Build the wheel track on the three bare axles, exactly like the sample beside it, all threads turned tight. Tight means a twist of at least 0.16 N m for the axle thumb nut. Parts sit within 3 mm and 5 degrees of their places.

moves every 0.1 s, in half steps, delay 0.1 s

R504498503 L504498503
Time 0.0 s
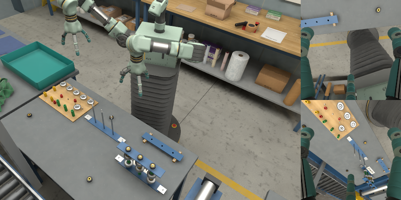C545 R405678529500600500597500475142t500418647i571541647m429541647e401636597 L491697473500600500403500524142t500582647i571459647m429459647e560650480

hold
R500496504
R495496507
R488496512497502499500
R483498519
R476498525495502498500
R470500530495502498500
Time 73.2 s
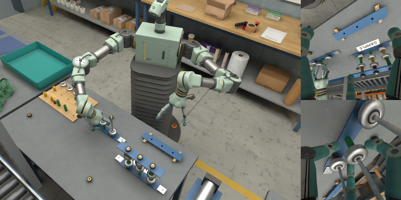C545 R440772465523592531555461574058t500467645i534520647m467519647e411702515 L539728448481598492579511440142t500582647i571459647m429459647e613691475

Rt500496501
Ri499499500
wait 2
R501478502
R501456502t500504500i497498500m504498500
R501426502t500512500i490494500m511494500
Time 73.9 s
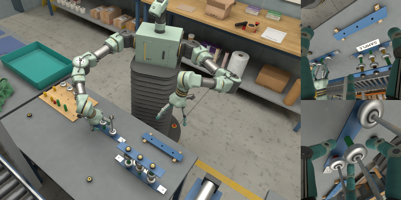C545 R440770465523592531555461574064t500461646i535520647m465520647e411701515 L539728448481598492579511440142t500582647i571459647m429459647e613691475

R500408504i490494500
R500398504498500501500t500512500i490494500m511494500
R500398504t500501500i498499500m502499500
R498400505496500502500t500505499i494496498m506496498
R494402510495500504500t500503500i496497500m504498500
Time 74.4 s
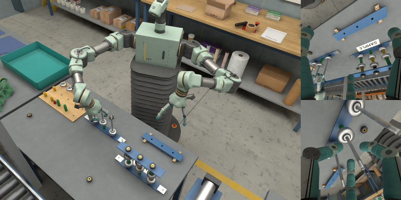C545 R439748465523593530555462574038t500473646i524514646m477513646e409687516 L539728448481598492579511440142t500582647i571459647m429459647e614691475

R471406523494498505500i496498500
R446418539492498506500t500500501i500500501m500501501
R419454557491498504500t500503499i496498499m504498499
R403492567492498506500t500501500i499499500m501499500
R396522570492498506500t500503499i496498499m504497499
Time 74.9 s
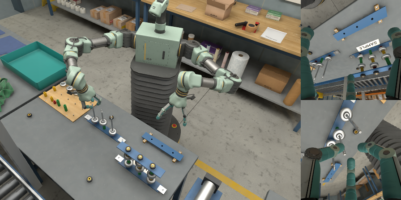C545 R429734472519595525556469577029t500478646i520511646m481511646e403678525 L539728448480598492579511440142t500582647i571459647m429459647e613691475

R396532570490498507500t500499501i500500501m499500501
R398536569490498507500m499501500
R400536568490498507500
R400536568490498507500
R400536568490498507500
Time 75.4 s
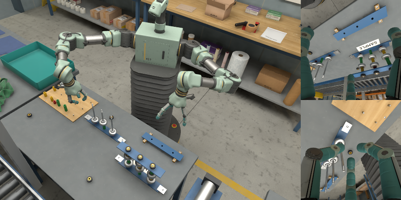C545 R406742487514597518556477580029t500477647i519511647m481511646e389681544 L539728448481598492579511440142t500582647i571459647m429459647e613691475

R399536571491498509500
R398536569491498509500
R400536568489498510500
R400536568490498507500
R400536568490498507500
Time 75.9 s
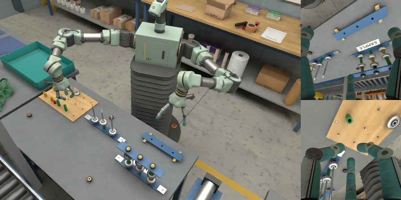C545 R382751501508599510556487582029t500477647i519511647m481511646e381686564 L538728448481598492579511440142t500582647i571459647m429459647e613691475

R400536568490498507500
R401536570491498509500
R401536570491498509500
R403536567493498508500
R410540561494498505500
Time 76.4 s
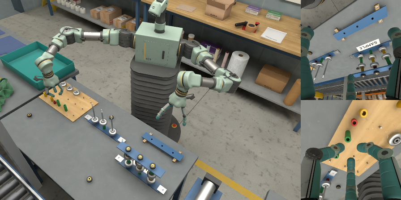C545 R359760516503600503555496583029t500477647i519511647m481511646e378692581 L538728448481598492579511440142t500582647i571459647m429459647e613691475

R431540546495498504500
R454538533495500504500
R477524518
hold
hold
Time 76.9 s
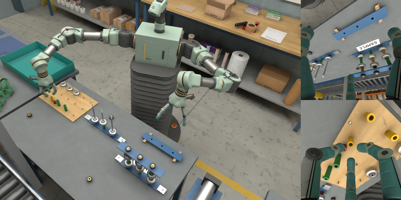C545 R346768524500600500554500584029t500477647i519511647m481511646e378695586 L538728448481598492579511440142t500582647i571459647m429459647e613691475

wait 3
R504496500
hold
R504494500
R504494500
hold
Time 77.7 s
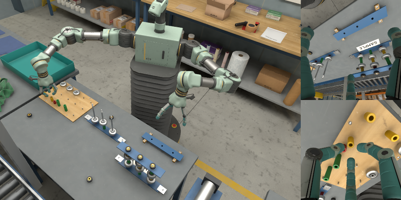C545 R346768524500600500555500584029t500477647i519511647m481511646e378695586 L538728448481598492579511440142t500582647i571459647m429459647e613691475

hold
hold
R501516502
R501536502t500505500i496498500m503498501
R501552502t500506500i495497500
R503552501t500506499m504497500
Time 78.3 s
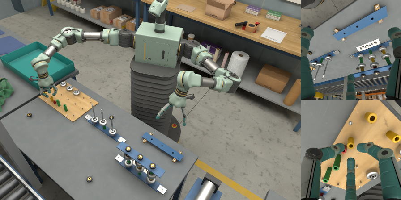C545 R346771524500600500555500584028t500478647i519511647m481511647e378696586 L538728448481598492579511440142t500582647i571459647m429459647e613691475

R503534501t500506500i495497500m505497500
R504514503t500506500i495497500m505497500
Ri495497500m505497500
Rt500501499i497498499m503499499
Rt500505497i493496496m506496496
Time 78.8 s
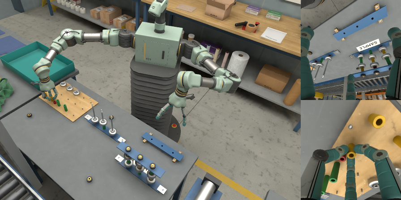C545 R346778524500600500555500584014t500486648i513507648m486508648e378698584 L538728448481598492579511440142t500582647i571459647m429459647e613691475

Rt500508495i489494493m510494493
Rt500510495i488494492m512493493
R503494501i488494493
R503478501m511494494
R506460499t500508496i489494494
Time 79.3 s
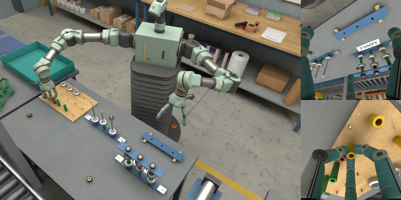C545 R346778524500600500555500584012t500487646i512507646m487507646e378698584 L538728448481598492579511440142t500582647i571459647m429459647e613691475

R516434492
R532416483
R556410469e502474495
R577414456500502500500e502474486
R592426447e500472469
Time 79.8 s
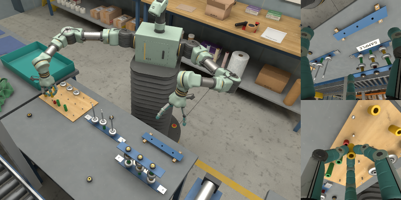C545 R351765521500600499555501584012t500487646i512507646m487507646e378695586 L538728448481598492579511440142t500582647i571459647m429459647e613691475

R598434442
R602440440502502499500
R602440440
R602442440
R604442439499502498500
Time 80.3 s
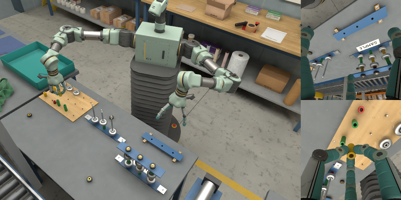C545 R372750509500600500556500583012t500487646i512507646m487507646e379689579 L538728448481598492579511440142t500582647i571459647m429459647e613691475

R605442441
R605444441
R606448438500502500500
R607456437
R609462436500502500500
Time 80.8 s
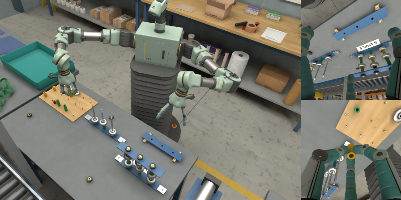C545 R394738495500600500557500582012t500487646i512507646m487507646e381683564 L538728448481598492579511440142t500582647i571459647m429459647e613691475

R609470436500502500500
R611476435
R611482435499502498500e549482403
R613486435499502498500
R613486435
